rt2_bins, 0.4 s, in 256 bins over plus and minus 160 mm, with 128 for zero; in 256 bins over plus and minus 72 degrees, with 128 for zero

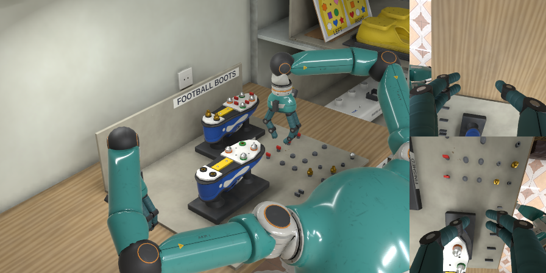R 484 -97 173, -3 1 -100, -91 -41 2, 28, tips 0 -23 145, 12 22 146, -12 22 147. L 349 458 177, 0 -1 -100, 91 41 0, 62, tips 0 40 145, 12 -39 146, -12 -39 147. Base. Camera -741 850 1076, 76 -42 -50, -51 -86 -5

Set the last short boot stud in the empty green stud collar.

0 118 66 108 129 127 201 199 128 128 128 128 128 128 128 128 128 128 128 128 128 128 128 128 128 128 128 128 128 128 128 128 128 128 128 128
